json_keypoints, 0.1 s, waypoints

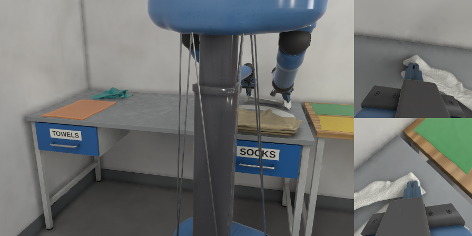R 785 -47 840, 57 -15 -81, -25 -97 0, 4. L 819 213 841, 58 14 -80, 24 -97 0, 3. Base. Camera -1197 -514 1319, 80 52 -30, 54 -84 0
{"right": {"points": [716.8, -28.6, 936.8, 788.1, -35.1, 839.7, 782.1, -58.2, 839.8]}, "left": {"points": [749.7, 195.4, 937.6, 821.7, 201.2, 841.1, 816.1, 223.8, 841.1]}, "base": [0.0, 0.0, 0.000]}

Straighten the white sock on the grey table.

{"right": {"points": [698.6, -30.8, 959.0, 767.3, -39.5, 860.1, 759.8, -63.8, 860.3]}, "left": {"points": [725.6, 182.7, 955.2, 800.5, 185.3, 860.6, 795.0, 210.1, 860.4]}, "base": [-0.5, -0.5, 0.000]}
